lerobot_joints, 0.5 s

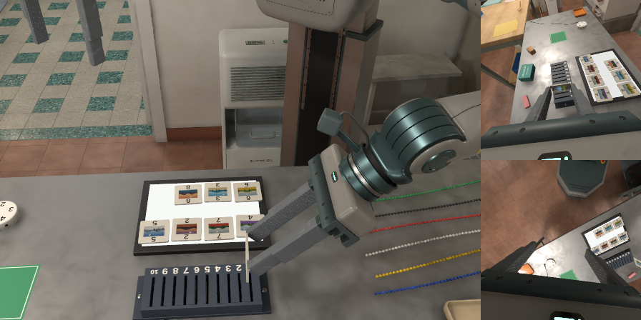R joints 109 28 -92 85 -74 98 -122, 651 -144 264, 0 0 -100, 0 100 0, 128. L joints 76 59 -78 95 99 -48 153, 723 277 105, 43 -56 -71, -82 -57 -5, 49. Torso joints 690. Camera 1087 495 612, -64 -43 -64, -56 83 0
{"right_j1.pos": 108.7, "right_j2.pos": 27.8, "right_j3.pos": -92.2, "right_j4.pos": 85.1, "right_j5.pos": -74.1, "right_j6.pos": 97.9, "right_j7.pos": -121.8, "right_grip.pos": 100, "left_j1.pos": 76.2, "left_j2.pos": 58.9, "left_j3.pos": -78.3, "left_j4.pos": 95.1, "left_j5.pos": 98.9, "left_j6.pos": -47.5, "left_j7.pos": 152.9, "left_grip.pos": 39, "t1.pos": 690.1}

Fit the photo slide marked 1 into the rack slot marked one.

{"right_j1.pos": 108.8, "right_j2.pos": 27.8, "right_j3.pos": -92.2, "right_j4.pos": 85.1, "right_j5.pos": -74.1, "right_j6.pos": 97.9, "right_j7.pos": -121.8, "right_grip.pos": 100, "left_j1.pos": 73.8, "left_j2.pos": 58.8, "left_j3.pos": -78.0, "left_j4.pos": 92.8, "left_j5.pos": 100.7, "left_j6.pos": -46.7, "left_j7.pos": 152.2, "left_grip.pos": 34, "t1.pos": 690.1}
